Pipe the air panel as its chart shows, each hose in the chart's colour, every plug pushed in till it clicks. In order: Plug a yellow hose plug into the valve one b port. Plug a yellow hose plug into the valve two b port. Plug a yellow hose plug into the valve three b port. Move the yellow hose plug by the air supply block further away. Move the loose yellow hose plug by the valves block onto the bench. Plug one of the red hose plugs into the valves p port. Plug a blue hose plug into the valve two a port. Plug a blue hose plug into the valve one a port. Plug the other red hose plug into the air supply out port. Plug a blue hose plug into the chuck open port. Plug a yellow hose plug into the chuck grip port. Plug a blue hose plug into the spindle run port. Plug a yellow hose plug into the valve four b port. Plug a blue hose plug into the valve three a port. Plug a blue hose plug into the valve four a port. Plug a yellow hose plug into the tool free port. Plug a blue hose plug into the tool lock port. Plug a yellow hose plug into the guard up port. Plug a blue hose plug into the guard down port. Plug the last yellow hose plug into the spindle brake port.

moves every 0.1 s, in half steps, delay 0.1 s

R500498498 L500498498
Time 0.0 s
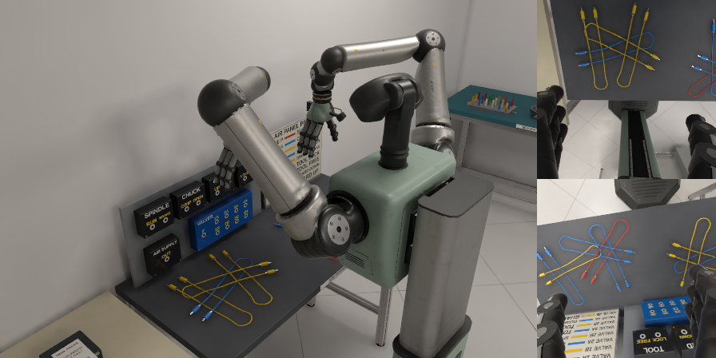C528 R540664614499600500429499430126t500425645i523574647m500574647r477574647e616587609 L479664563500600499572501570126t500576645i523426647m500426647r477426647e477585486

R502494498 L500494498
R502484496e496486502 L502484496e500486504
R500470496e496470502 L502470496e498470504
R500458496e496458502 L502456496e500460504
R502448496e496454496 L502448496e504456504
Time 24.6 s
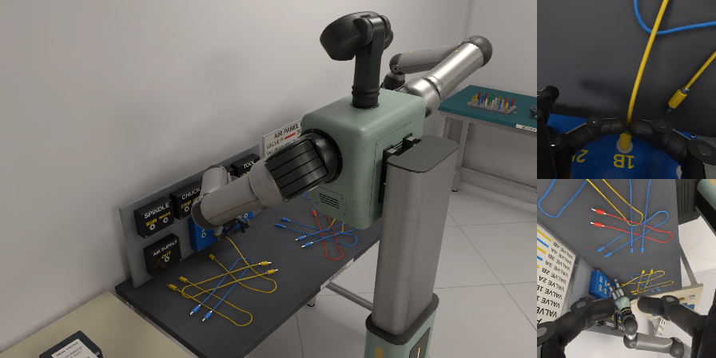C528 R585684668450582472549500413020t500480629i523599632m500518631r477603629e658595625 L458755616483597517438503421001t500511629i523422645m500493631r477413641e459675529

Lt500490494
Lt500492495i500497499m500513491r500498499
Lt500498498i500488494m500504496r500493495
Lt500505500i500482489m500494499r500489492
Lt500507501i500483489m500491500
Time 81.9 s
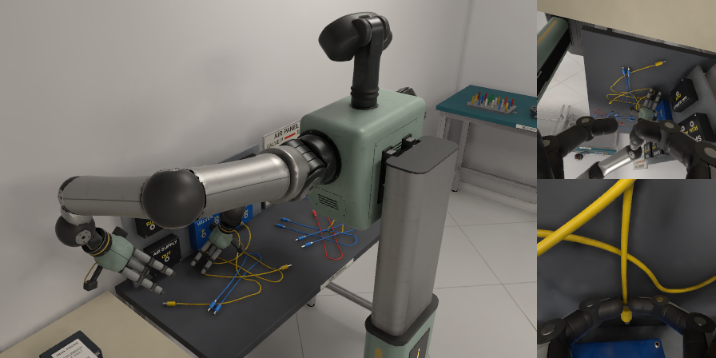C528 R447769603464592515451495413003t500488630i523602629m500509631r477603629e544679618 L419687485532582547417500556016t500518629i523399630m500484631r477397629e463600420

Rt500501499m500497499
Rt500505496i500499501m500491494r500497503
Rt500509493i500497503m500485490r500494505
Rt500511493i500494505m500483489r500494505
Ri500494505r500494505
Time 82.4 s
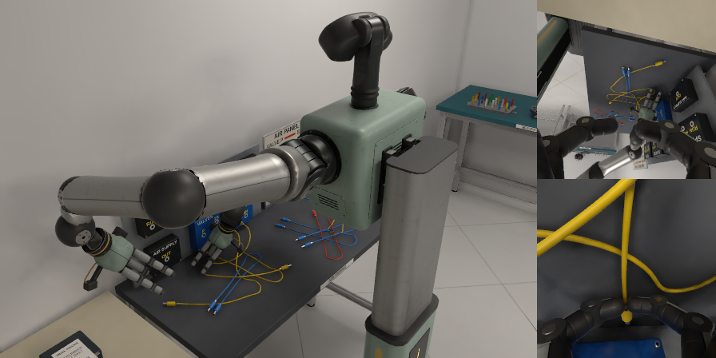C528 R447769603464592515451495413002t500489630i523601630m500508631r477599633e544679618 L419687485532582547417500556016t500518629i523399630m500484631r477397629e463600420

Ri500494505r500494505
Ri500494505r500494505
hold
Ri500493505r500496503
hold
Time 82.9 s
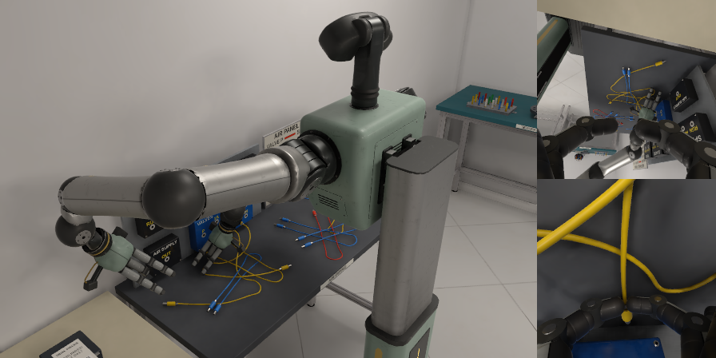C528 R447769603464592514451494413002t500489630i523597634m500508632r477591639e544679619 L419687485532582547417500556016t500518629i523399630m500484631r477397629e463600420

hold
hold
Ri500493504
hold
hold
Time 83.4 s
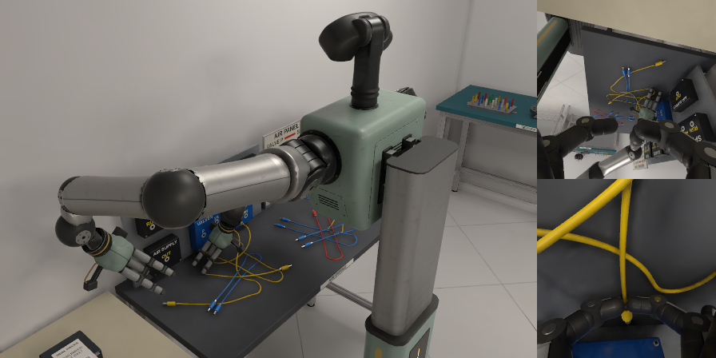C528 R447769603463592514451494413002t500489630i523594635m500508632r477589640e544679619 L419687485532582547417500556016t500518629i523399630m500484631r477397629e462600420

Ri500493504
R504500502
R506490499502498500500
R509478493502494498500
R513468471500478498500i500495503
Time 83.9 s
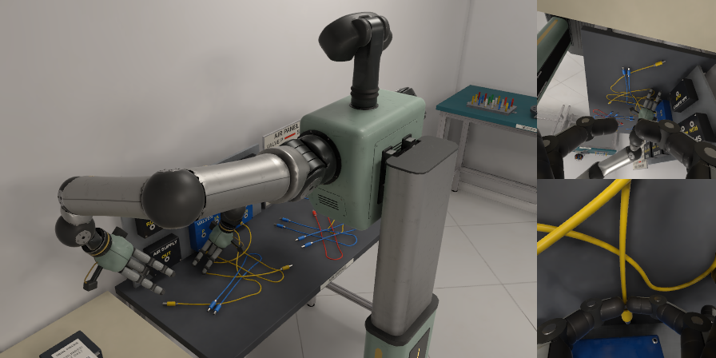C528 R448768603463592514452494413002t500489630i523589638m500508632r477589640e544679619 L419687485532582547417500556016t500518629i523399630m500484631r477397629e462600420

R516464451496460496500i500496503
R513472443497450494500
R505480442497446494500i500496503
R502488446497442494500i500494503
R502490450497442494500i500494503
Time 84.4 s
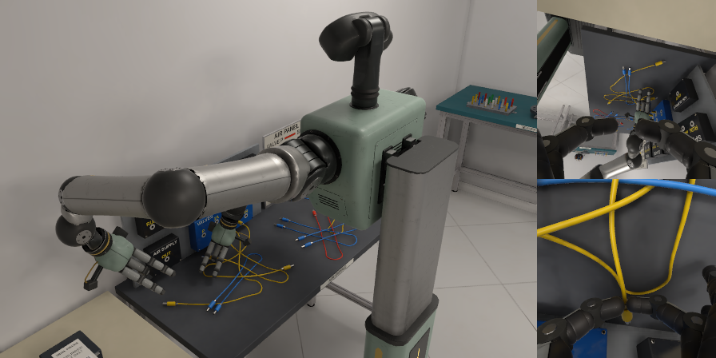C528 R450761589465594497490493401002t500489630i523584642m500508632r477589640e543675622 L419687485532582547417500556016t500518629i523399630m500484631r477397629e463600420

R505492454497444494500
R509490455496442496500
R517492456498444496500
R521494454500444498500
R526496453500444498500
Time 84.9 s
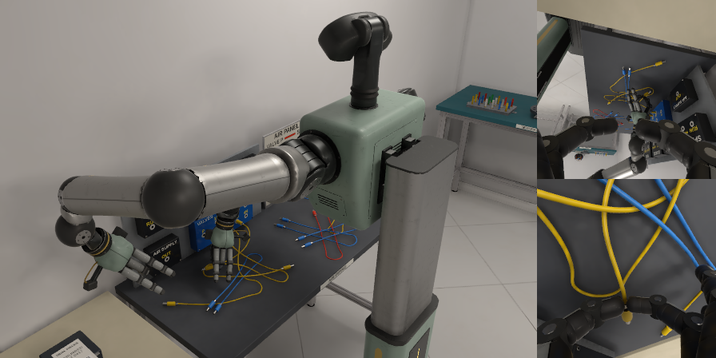C528 R452759575478595478547491412002t500489630i523579644m500508632r477589640e535669619 L419687485532582547417500556016t500518629i523399630m500484631r477397629e463600420

R530496449500444498500
R533496445500444498500
R535496444500444498500
R541500442500444496500
R545502439500446496500
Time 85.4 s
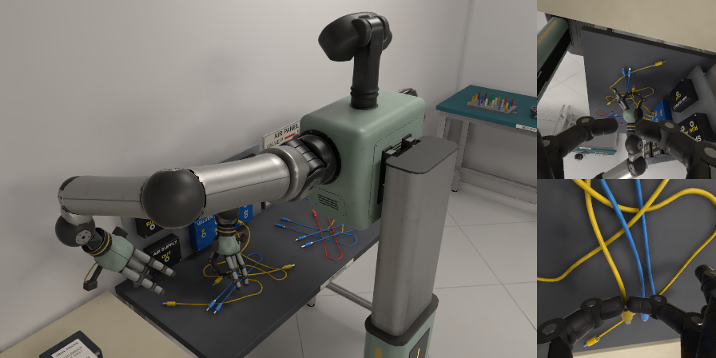C528 R461759560494595471585490448002t500489630i523579644m500508632r477589640e528665613 L419687485532582547417500556016t500518629i523399630m500484631r477397629e463600420

R552504434500448498500
R558510434500454498500
R560514436502458498500e484498468
R558514438502460498500
R546520449500468498500
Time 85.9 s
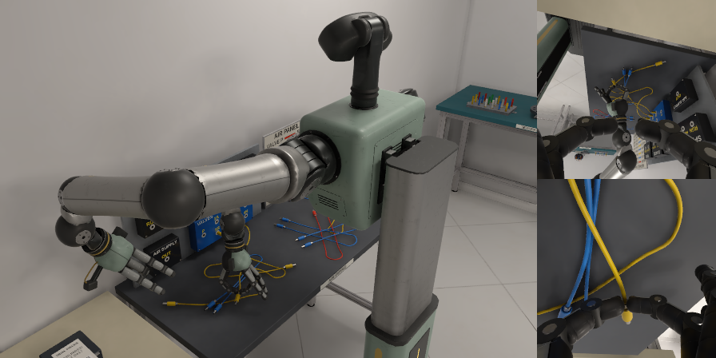C528 R474762544507596472598489485002t500489630i523579644m500508632r477589640e524665607 L419687485532582547417500556016t500518629i523399630m500484631r477397629e463600420

R535528460500476498500
R521528478500486500500
R511522493
R506512501
R504502500500500500500
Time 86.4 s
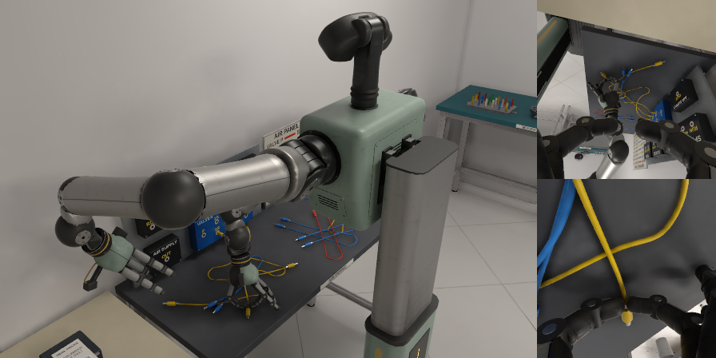C528 R481769537512596474599488501001t500489630i523579644m500508632r477589640e523667599 L419687485532582547417500556016t500518629i523399630m500484631r477397629e463600420

hold
hold
hold
hold
Rt500506496m500491495
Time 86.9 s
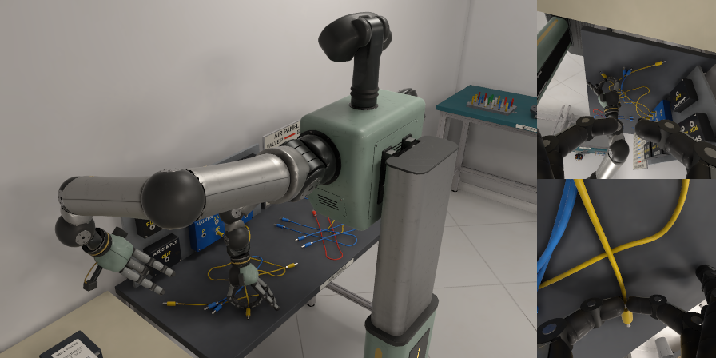C528 R481769537513596474599487501002t500489630i523579644m500508632r477589640e523667599 L419687485532582547417500556016t500518629i523399630m500484631r477397629e463600420

Rt500501500i500500501m500499500
Rt500499500i500501500m500501500
Ri500500499
Rt500498500i500501499m500502500
Rt500498500i500499500m500502500
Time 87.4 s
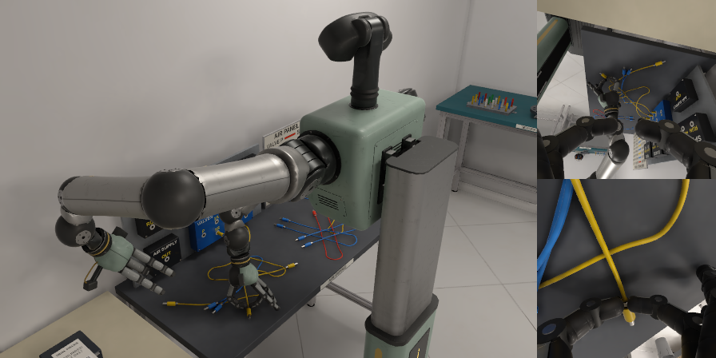C528 R481769537513596474599487501003t500488630i523580644m500508632r477589640e523667599 L419687485532582547417500556016t500518629i523399630m500484631r477397629e463600420

Rt500495500i500501500m500505500r500501499
Rt500493499i500509495m500508499r500507495
R502500500t500495499i500519489r500506496
R502500500i500517489r500511491
Ri500512491
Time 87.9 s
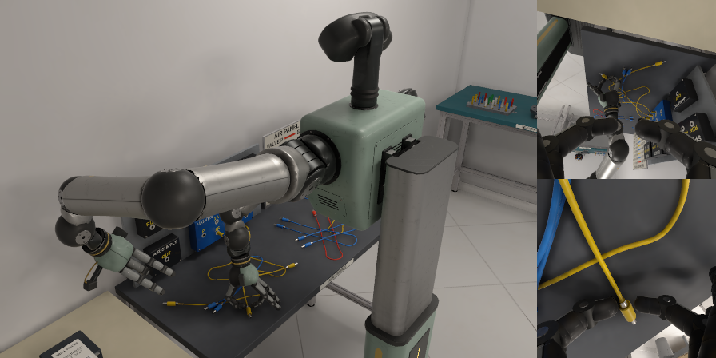C528 R481769537513596474599487501017t500482630i523594636m500516631r477593637e523668599 L419687485532582547417500556016t500518629i523399630m500484631r477397629e463600420

Rr500507494
R502490500r500505496
R502476500i500504496
R502466500r500501499
R502464500
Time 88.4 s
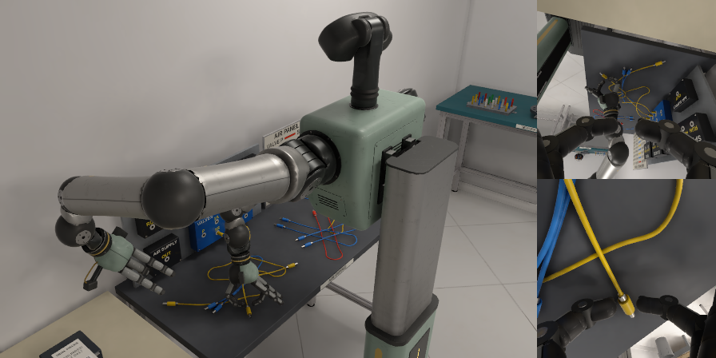C528 R481766537512596474599488501019t500481629i523599633m500517631r477603629e523667600 L419687485532582547417500556016t500518629i523399630m500484631r477397629e463600420

R504472500
R504486500r500503498
hold
Ri500504496r500502498
hold
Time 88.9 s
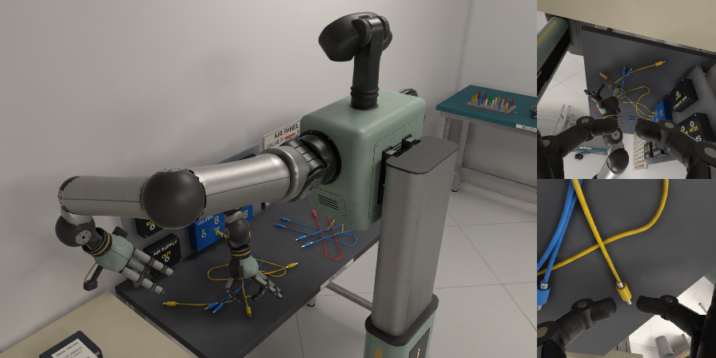C528 R481761537512596474599487501019t500481629i523598633m500517631r477602629e522665602 L419687485532582547417500556016t500518629i523399630m500484631r477397629e463600420

hold
hold
R506498503i500504496
hold
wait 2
R504480502t500501499i500505496m500498499
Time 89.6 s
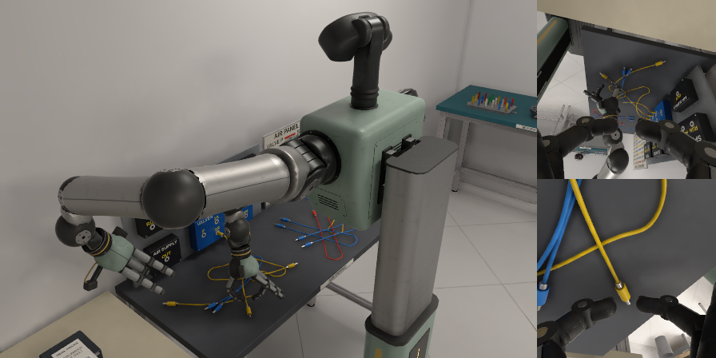C528 R481761537512596474599487501019t500481629i523597634m500517631r477603629e522665603 L419687485532582547417500556016t500518629i523399630m500484631r477397629e463600420

R507460509500506500500t500503498i500503497m500495497r500496503
R522452539500526502500t500501499i500505496m500498499r500499500
R538454569498546502500t500501500m500501501r500501499
R548470588498558502500t500500501
R552488593498562502500i500503497
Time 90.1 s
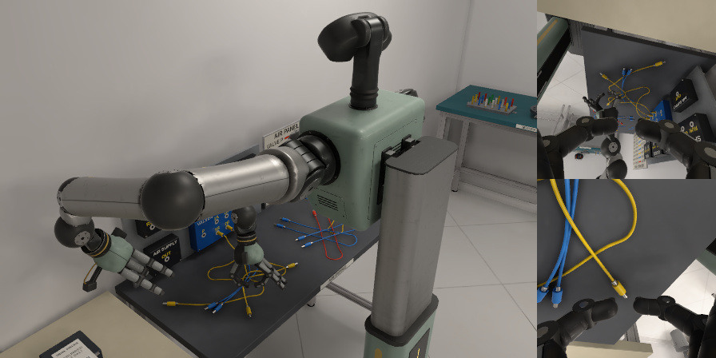C528 R485752545506596472598488482015t500482628i523600632m500515630r477601630e530664617 L418687485532582547417500556016t500518629i523399630m500484631r477397629e463600420

R550496592498564502500
R551498595498566502500
R549498594498566504500i500504497
R550500592498564504500
R551498595500564504500i500502498
